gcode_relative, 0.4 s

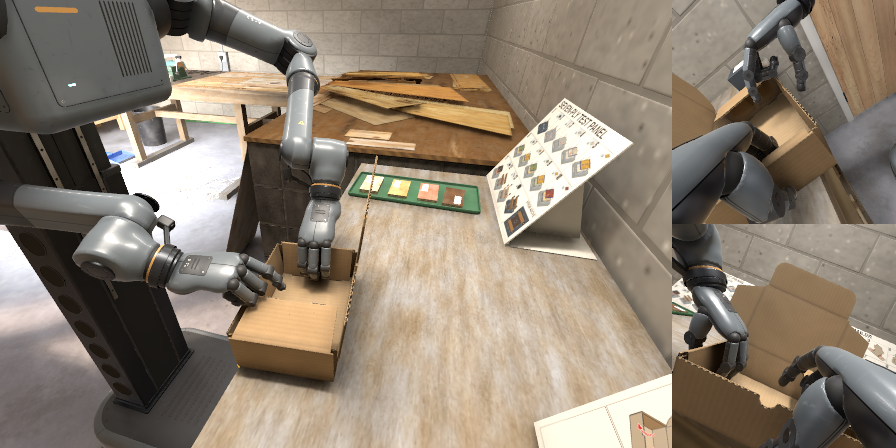R 401 -112 62, 42 31 -85, 89 3 45, 44, tips 17 5 124, 27 87 125, 6 44 74, -13 40 66. L 450 29 26, 0 2 -100, -11 99 2, 16, tips 17 -38 121, 26 -69 124, 6 -71 123, -15 -71 120. Base. Camera 632 -460 454, -22 82 -53, 96 26 0

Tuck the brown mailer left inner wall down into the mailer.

T1 G91 G1 X-3.3 Y-8.4 Z36.5 A1.8 B0.4 C1.0 S43.8
T1 M100 (ring) 0.0 0.0 1.0
T2 G91 G1 X-0.3 Y0.6 Z-13.4 A5.2 B0.6 C0.0 S0.0
T2 M100 (thumb) 0.5 -3.2 -0.9
T2 M100 (index) 0.1 4.3 -1.6
T2 M100 (middle) 0.0 3.9 -0.8
T2 M100 (ring) 0.3 1.9 0.1
